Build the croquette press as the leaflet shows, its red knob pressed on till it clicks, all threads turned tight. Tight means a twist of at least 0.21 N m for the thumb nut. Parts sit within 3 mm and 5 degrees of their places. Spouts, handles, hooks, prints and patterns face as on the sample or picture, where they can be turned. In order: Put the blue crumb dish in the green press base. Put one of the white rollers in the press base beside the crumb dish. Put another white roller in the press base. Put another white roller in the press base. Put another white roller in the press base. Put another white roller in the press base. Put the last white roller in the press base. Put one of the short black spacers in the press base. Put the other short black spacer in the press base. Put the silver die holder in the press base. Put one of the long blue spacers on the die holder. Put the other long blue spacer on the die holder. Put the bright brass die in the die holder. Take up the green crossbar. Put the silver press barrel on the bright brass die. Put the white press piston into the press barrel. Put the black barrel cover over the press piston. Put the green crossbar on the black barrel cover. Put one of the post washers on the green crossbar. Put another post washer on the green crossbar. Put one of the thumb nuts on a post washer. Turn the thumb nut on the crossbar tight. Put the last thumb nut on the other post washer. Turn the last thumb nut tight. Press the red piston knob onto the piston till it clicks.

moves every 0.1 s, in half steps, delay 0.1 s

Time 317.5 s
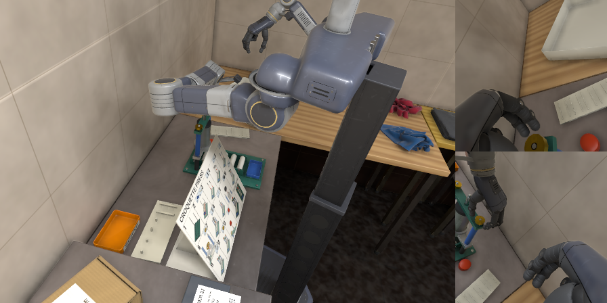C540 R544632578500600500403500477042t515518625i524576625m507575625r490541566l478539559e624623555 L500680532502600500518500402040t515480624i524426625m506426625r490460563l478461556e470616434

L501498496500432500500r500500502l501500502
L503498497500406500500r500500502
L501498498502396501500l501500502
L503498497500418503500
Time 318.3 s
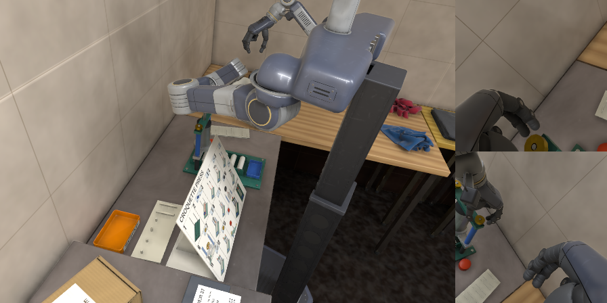C540 R544632578500600500403500477042t515518625i524576625m507575625r490541566l478539559e624623555 L500680532501600501583500445040t515481624i524426625m507426625r490460566l479461559e481623448

hold
hold
hold
hold
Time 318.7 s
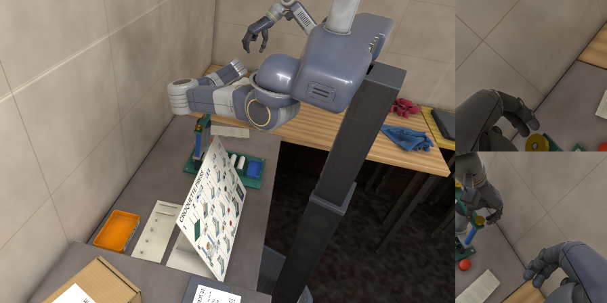C540 R544632578500600500403500477042t515518625i524576625m507575625r490541566l478539559e624623555 L500680532501600501583500445040t515481624i524426625m507426625r490460566l479461559e481623448

hold
hold
L504498495
L509498495
L514500493499500502500
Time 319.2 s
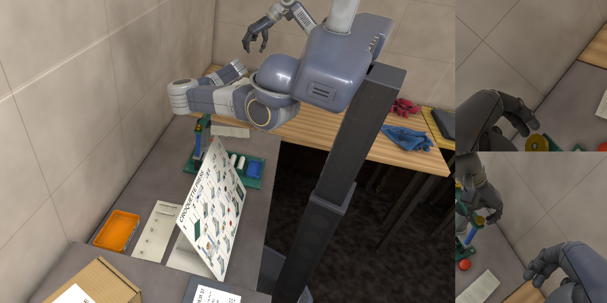C540 R544632578500600500403500477042t515518625i524576625m507575625r490541566l478539559e624623555 L501680531501600501583500444040t515481624i524426625m507426625r490460566l479461559e482623448

L515500494
L525498508
L537498521m500501500
L544500513
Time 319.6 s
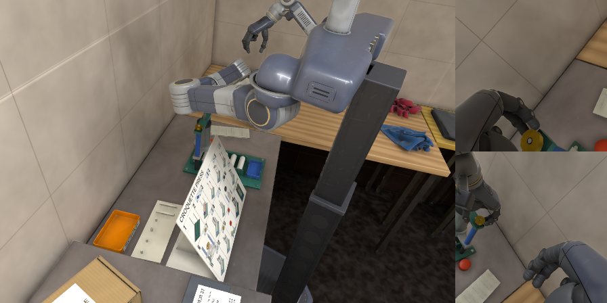C540 R544632578500600500403500477042t515518625i524576625m507575625r490541566l478539559e624623555 L504680532500600500583500445042t515481624i524425625m506421625r490460566l479461559e485623452

L542500493m500506500
L533500473m500507499
L520500457m499508499e489502488
L489498441m499506499e472500468
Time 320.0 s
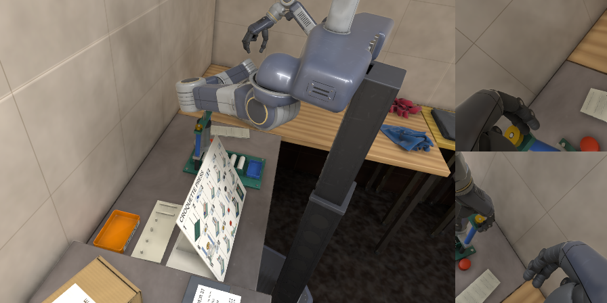C540 R545633578500600500403500477042t515518625i524576625m507575625r490541566l478539559e624623555 L512680531500600501583500444041t515481624i524425625m507425625r490460566l479461559e486624452

L460500435e460504451
L451504456
L455502486m500497500
L461502509m500496501
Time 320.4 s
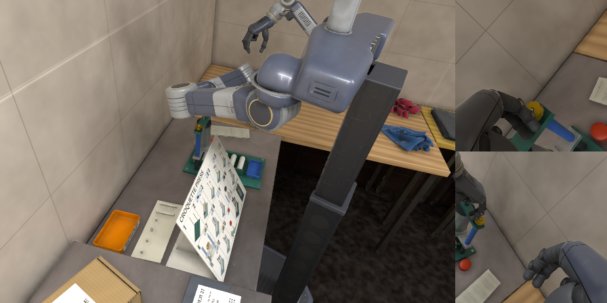C540 R544632577500600500403500477042t515518625i524576625m507575625r490541566l478539559e624623555 L504680521500600501583500444036t515481624i524430625m506429625r490460566l479461559e479625443

L471500525i500494501
L492500540i500492501
L513498550i501492501
L534498549e534486549
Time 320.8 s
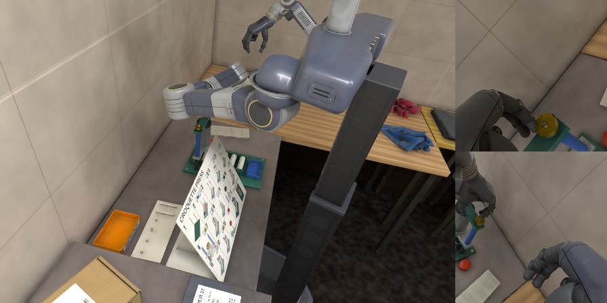C540 R544632578500600500403500477042t515518625i524576625m507575625r490541566l478539559e624623555 L500680527500600500584500445041t515481624i522423625m506426626r490460566l479461559e482624447

L544498537e534488544
L547496513i500503500
L542498491i500504500m500505499
L529498472m500505498
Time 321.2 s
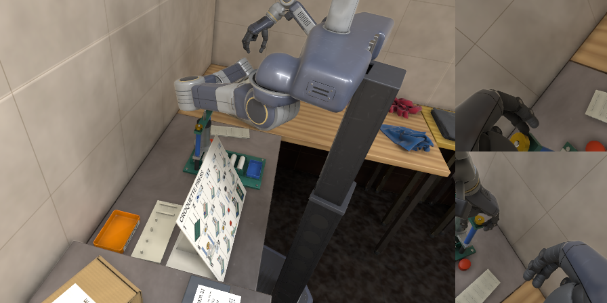C540 R545633578500600500403500477042t515518625i524576625m507575625r490541566l478539559e624623555 L509680534500600500583500445043t515481624i524423626m507422626r490460566l479461559e487623453

L516500459m500506498
L489500444
L462502437e460506451
L451504456m498498501e466500459
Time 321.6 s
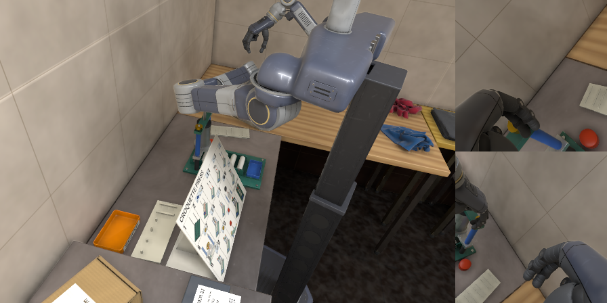C540 R545632578500600500403500477042t515518625i524576625m507575625r490541566l478539559e624623555 L511680525500600501583501444038t515481624i524426626m507430624r490460566l479461559e481625446

L455502486m499497501e481496476
L461500509i500496500
L471500525i500494500
L491500542i501492501
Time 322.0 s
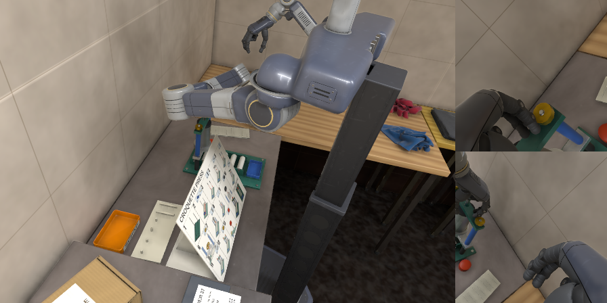C540 R544632578500600500403500477042t515518625i524576625m507575625r490541566l478539559e624623555 L501680523500600500583500445037t515481624i523430624m506426625r490460566l479461559e479624443

L512500551i501492501
L536498551i502495500
L544498537i502500500e534490544
L547496513i500502500
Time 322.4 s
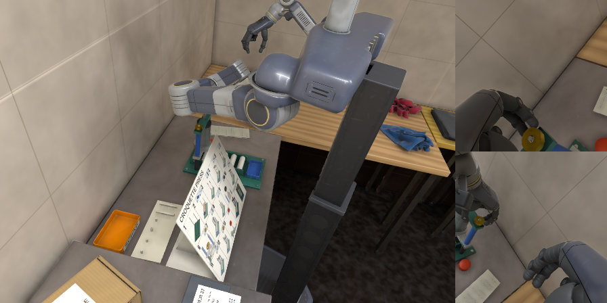C540 R544633578500600500403500477042t515518625i524576625m507575625r490541566l478539559e624623555 L504681533500600500584500445044t515481624i524422625m505422626r490460566l479461559e485623452

L542496491i500504500m501505499
L529498472
L515498458i500502500m500505499
L486500444
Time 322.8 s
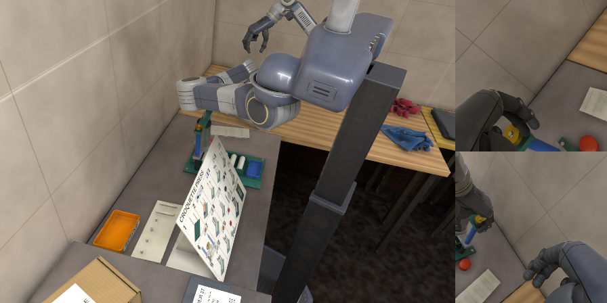C540 R545632578500600500403500477042t515518625i524576625m507575625r490541566l478539559e624623555 L512680531500600501583500444040t515481624i524425625m508425625r490460566l479461559e486624452

L463502438e462506452
L452504457e466498459
L455502486m499497501
L461500509i500496501
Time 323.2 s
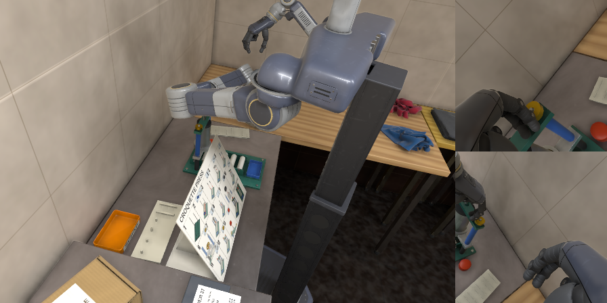C540 R544632577500600500403500477042t515518625i524576625m507575625r490541566l478539559e624623555 L504680521500600501583500444037t515481624i524430625m506428625r490460566l479461559e479625443

L471500525i500494501
L491500542i501492501m500499500
L509500549i501492500
L517498535
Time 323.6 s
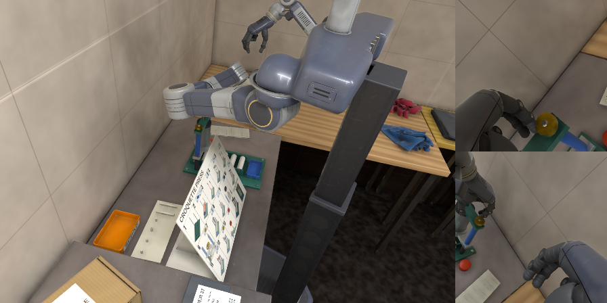C540 R544632578501600500403501477042t515518625i524576625m507575625r490541566l478539559e624623555 L501681528500600500584500445042t515481624i523422626m506426625r490460566l479461559e481624447

L511496512i501501500
Li500503500
hold
L503498500m501502500
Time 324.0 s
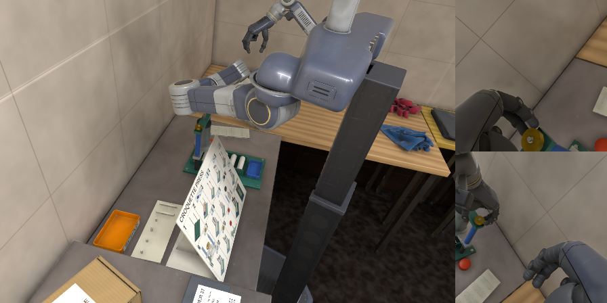C540 R545632578500600500403500477042t515518625i524576625m507575625r490541566l478539559e624623555 L502680530500600500583500445042t515481624i524424625m506424626r490460566l479461559e482624448

L520500514i500502500e515492523
L536500525
L545498514m500504499
L543498492m500506498
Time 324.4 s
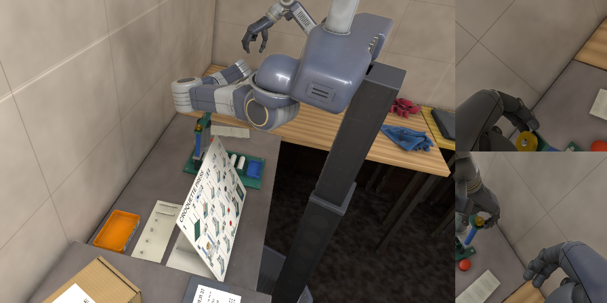C540 R544632578501600500403500477042t515518625i524576625m507575625r490541566l478539559e624623555 L506681534500600500583500445042t515481624i524426625m507421626r490460566l479461559e486623453

L532498472m500507498
L515498458
L486500444m499502500e473504467
L463502438e462502455
